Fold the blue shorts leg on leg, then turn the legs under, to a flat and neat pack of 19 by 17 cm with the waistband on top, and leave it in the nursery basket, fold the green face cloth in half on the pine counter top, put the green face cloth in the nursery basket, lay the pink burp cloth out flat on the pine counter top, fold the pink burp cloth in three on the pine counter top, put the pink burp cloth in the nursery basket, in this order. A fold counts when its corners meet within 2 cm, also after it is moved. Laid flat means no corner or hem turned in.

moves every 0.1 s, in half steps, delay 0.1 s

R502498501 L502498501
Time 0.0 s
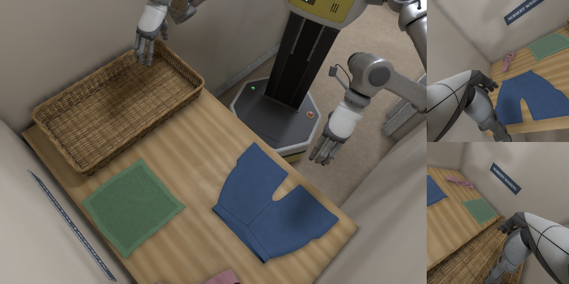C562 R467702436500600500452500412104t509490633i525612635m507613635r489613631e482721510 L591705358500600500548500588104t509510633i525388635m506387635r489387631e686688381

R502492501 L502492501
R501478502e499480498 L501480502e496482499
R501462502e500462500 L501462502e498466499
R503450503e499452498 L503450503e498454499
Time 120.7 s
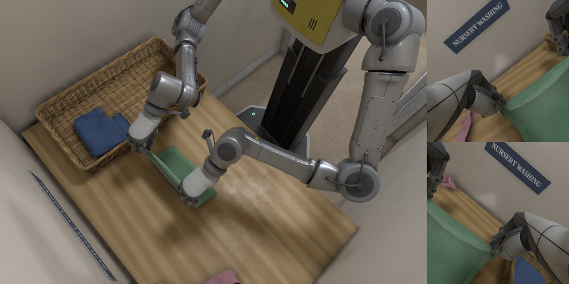C562 R460741366495600495433493426000t517544635i526556636m506556635r489552632e492712474 L496741329495600495577507564000t518451633i526446636m507449634r489449631e605697327

Rt505539479 Lt504468482
Rt505539479 Lt504468482
Rt505539479 Lt504468482
Rt505539479 Lt504468482
Rt505539479 Lt504468482
R505502503502502499500t505539479 L502502501502502499500t504468482
R507506504t505539479 L504508501503502497500t504468482
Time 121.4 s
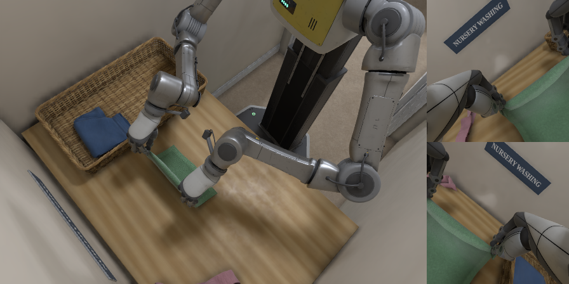C562 R460741366495600495433493426000t517544635i526556636m506556635r489552632e492712474 L496741329494600495577507564000t518451633i526446636m507449634r489449631e605697327

R509508504501502498500t505539479 L507510502503502497500t504468482
R510510506503502497500t505539479 L507510502501502498500t504468482
R510510507503504497500t505539479 L507512502503504495500t504468482
R512510507503504497500t505539479 L507512502503504495500t504468482
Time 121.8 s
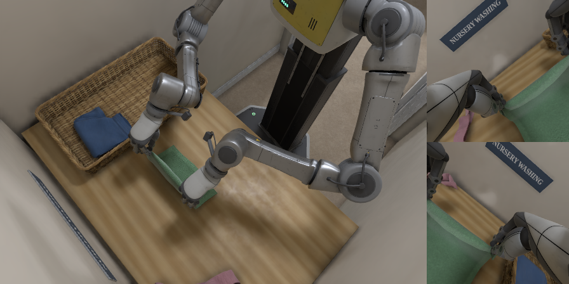C562 R461743367497600497432495427000t517544635i526556636m506556635r489552632e493712473 L497743329496600497578505563000t518451633i526446636m507449634r489449631e606697327

R512512507503502497500t505539479 L507512504503504495500t504468482
R512512507503502497500t505539479 L510514506503502497500t504468482
R513514509503502497500t505539479 L510514506503502497500t504468482
R513512509503502497500t505539479 L510514507503502495500t504468482
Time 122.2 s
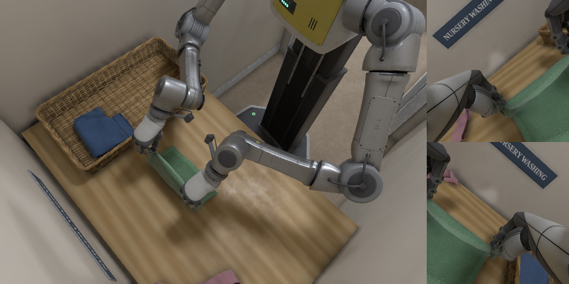C562 R464745368499600499430499428000t517544635i526556636m506556635r489552632e495713473 L499746329500600500579500561000t518451633i526446636m507449634r489449631e607696326

R511514511503502495500t505539479 L508514508503502495500t504468481
R511514511503502495500t505539479 L509514510505500495500t504468481
R514514513505502495500t505539479 L510514512505500495500t504468482
R514514513505500496500t505539479 L512514513503500495500t504468482e498498499
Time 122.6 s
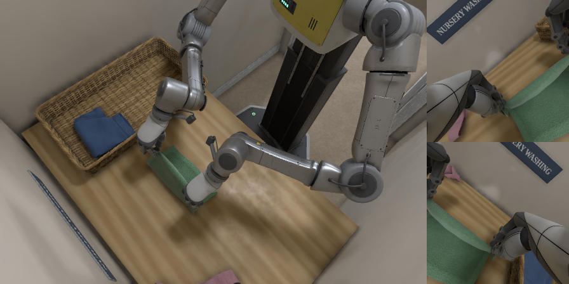C562 R466749370502600502429502429000t517544635i526556636m506556635r489552632e497715473 L501750330503600503580496560000t518451633i526446636m507449634r489449631e607697327

R514514515505500496500t505539479 L512512513503500495500t504468482
R514514515505500495500t505539479e500500506 L514510515503500495500t504468482
R514512515503500495500t505539479e500500506 L515512517503500495500t504468482
R515512517503500497500t505539479e502502506 L515514517503500495500t504468482
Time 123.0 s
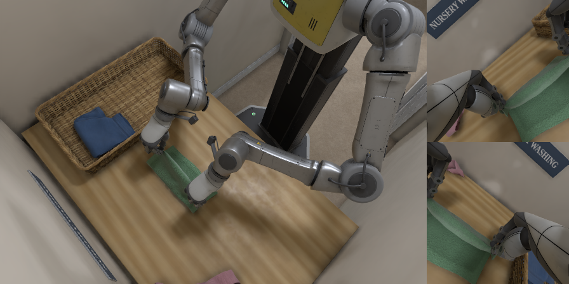C562 R469752373505600505429507430000t517544635i526556636m506556635r489552632e498716474 L503753333507600505580492560000t518451633i526446636m507449634r489449631e608697327

R515514517505500496500t505539479 L515514517505500496500t504468482
R515514517505500495500t505539479 L514512515503500497500t504468482
R514516515505500495500t505539479 L514514513503500495500t504468481
R514516515t505539479 L512516513503500495500t504468481
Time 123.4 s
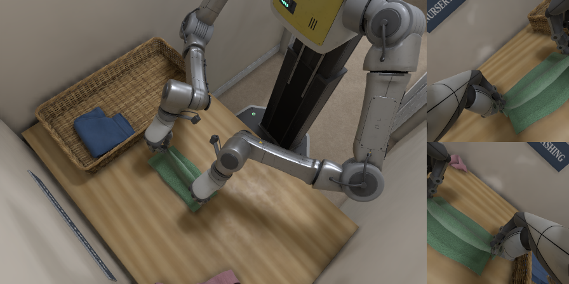C562 R472755376508599508429512430000t517544635i526556636m506556635r489552632e499717476 L507756336510599508580488559000t518451633i526446636m507449634r489449631e609698328

R512516513503500497500t505539479 L512516513503500497500t504468482
R512518513503500497500t505539479 L512516513501500498500t504468482
R512520513503500497500t505539479 L512518513501500498500t504468482
R511520511501500498500t505539479 L511518509501500498500t504467481
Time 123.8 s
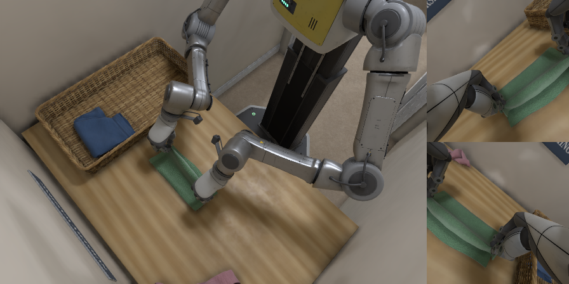C562 R475759378511599511430515430000t517544635i526556636m506556635r489552632e500718478 L509760338512599510579484559000t518451633i526446636m507449634r489449631e610700329

R508520508501500498500t505539479 L506518507t504467481
R504520505t505539479 L501520502t504468482
R499520502499500502500t505539479 L498520499497500503500t504468482
R496520499495500505500t505539479 L495518497495500505500t504468482
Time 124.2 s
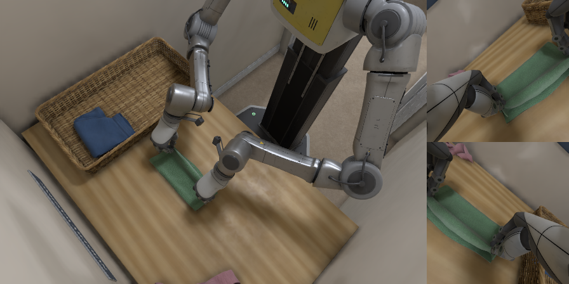C562 R477764380512598512430517431000t517544635i526556636m506556635r489552632e502719479 L510764339514599510579483559000t518451633i526446636m507449634r489449631e611701331

R495518497493500506500t505539479 L495516497496500507500t504468481
R495514497493500506500t505539479 L498512499496500507500t504468482
R497510497495500504500t505539479 L498508499495500505500t504468482
R498506499495500504500t505539479 L497508497495500505500t504468482
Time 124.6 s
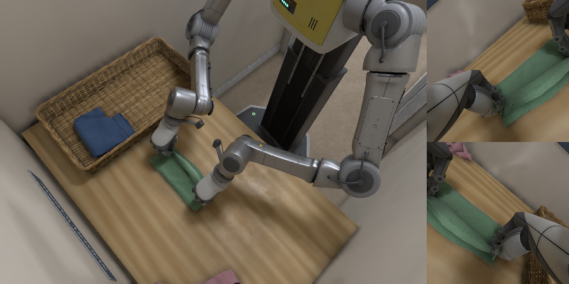C562 R476768379508599509430512430000t517544635i526556636m506556635r489552632e504720480 L509768338509599507580488559000t518451633i526446636m507449634r489449631e612704333

R498506499495500505500t505539479 L497506497495500505500t504468481
R496506499495500505500t505539479 L498504499497500505500t504468481
R498504499495500505500t505539479 L500504500497500505500t504468481
R498502501t505539479 L500504500t504467481
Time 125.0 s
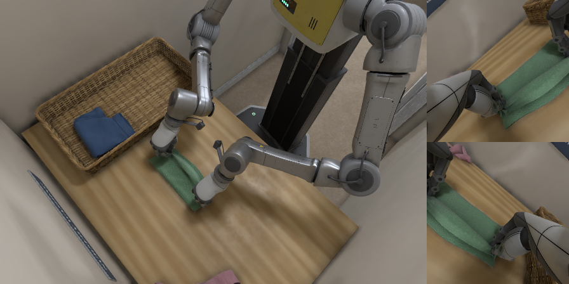C562 R475770378505600505429507430000t517544635i526556636m506556635r489552632e504721481 L508769338506600505580493559000t518451633i526446636m507449634r489449631e612705334

R498502501497500503500t505539479 L500504500497500503500t504467482
R498502501497500503500t505539479 L499502498497498503500t504467482
Rt505539479 L500502500t504467481
Rt505538479 Lt504467481
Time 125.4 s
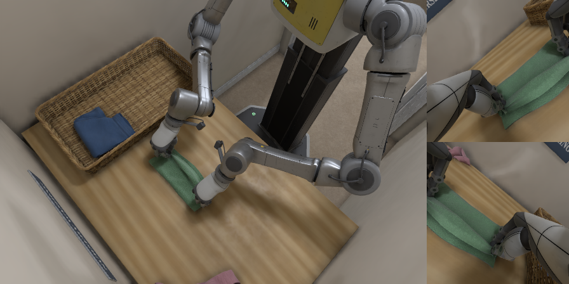C562 R474770377503600503429504430000t517544635i526556636m506556635r489552632e505721481 L508770337503600502580496560000t518451633i526446636m507449634r489449631e613706335

Rt505538479 Lt504468481
Rt505538479 Lt504468481
Rt505538480 L500500500t504468481
R498494501t505538480 L500496500t504468481
R496488499t505538479 L498490499t504467481
R493486496t505538479 L497484497t504468482
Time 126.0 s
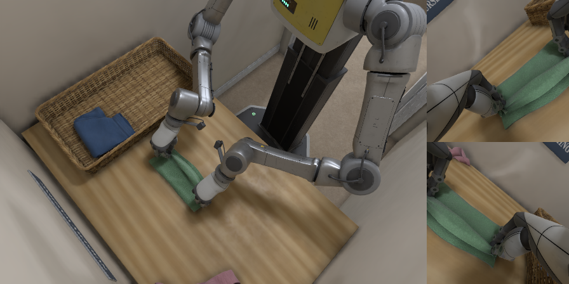C562 R474770377503600503429504430000t517544635i526556636m506556635r489552632e505721481 L508770337503600502580496560000t518451633i526446636m507449634r489449631e613706335

R495482495t505538479 L495480495501500498500t504468482
R495480495501500498500t505538480 L495478495t504468482e487484485
R492478494t505538480 L495476495t504468482
R490476493t505538479 L493476496501500498500t504468482
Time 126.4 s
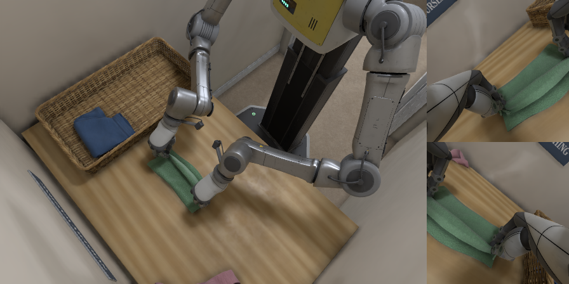C562 R473767376503600503429505430000t517544635i526556636m506556635r489552632e504720480 L507766336504600503580495560000t518451633i526446636m507449634r489449631e612704333

R489476491502500499500t505538479 L490476494t504468482
R489478489t505538479 L490476493t504468482
R487478489501500498500t505538480 L489476491501500498500t504468482
R484476488501500498500t505538480e478482479 L484474488t504468482
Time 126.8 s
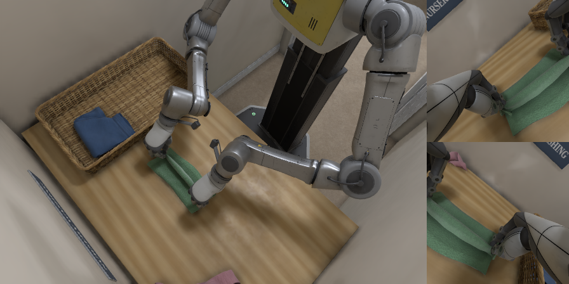C562 R470762373504600504429506430000t517544635i526556636m506556635r489552632e501718476 L505762334505600504580494560000t518451633i526446636m507449634r489449631e610701331

R481474484501500498500t505538479 L481474484501500498500t504468482
R481474483t505538479 L481476483501500498500t504468482
R481474483501500498500t505538479 L481478484t504468482
R484480488503500497500t505538479e477478475 L486482487501500498500t504468482
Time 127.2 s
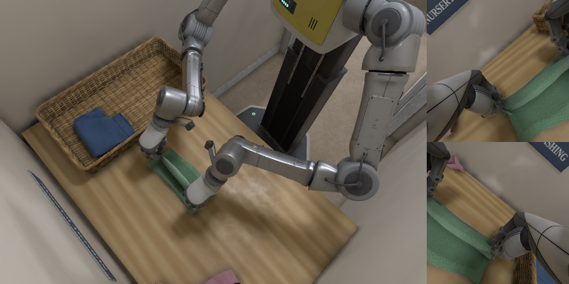C562 R466757370506600505429508430000t517544635i526556636m506556635r489552632e497714472 L501757331507600505580491560000t518451633i526446636m507449634r489449631e606698328

R489486491t505538479e475478484 L490488493501500498500t504468482
R496498501502500499500t505538480 L499500502503500497500t504468482
R505508509503502497500t505538480 L507508510503500497500t504468482
R513516515t505538479 L514516515t504468482
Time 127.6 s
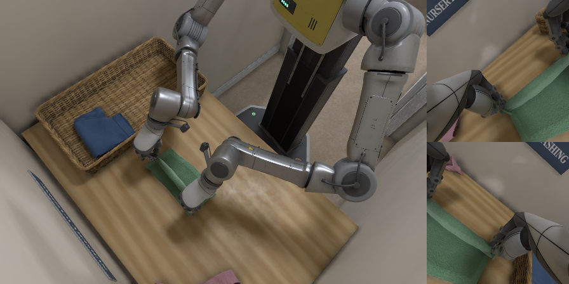C562 R464755367507599508430511430000t517544635i526556636m506556635r489552632e493711469 L499755329509599507580489560000t518451633i526446636m507449634r489449631e603696327

R517522516501500498500t505538479 L517522516501500498500t504468482
R517524516t505538479 L517524516t504468482
R514522515501500498500t505538479 L513522515t504468482
R512520513t505538480 L511518511t504468482e503504503
